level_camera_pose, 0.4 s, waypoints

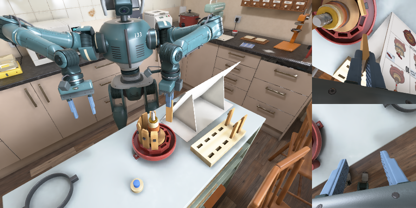R -289 414 468, 11 95 -29, -94 0 -35, 55. L 47 408 516, 1 100 1, 42 -1 91, 9. Base. Camera 617, -1 63 78, 100 2 0
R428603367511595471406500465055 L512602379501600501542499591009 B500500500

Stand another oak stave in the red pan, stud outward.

L504610381500600501553499585000
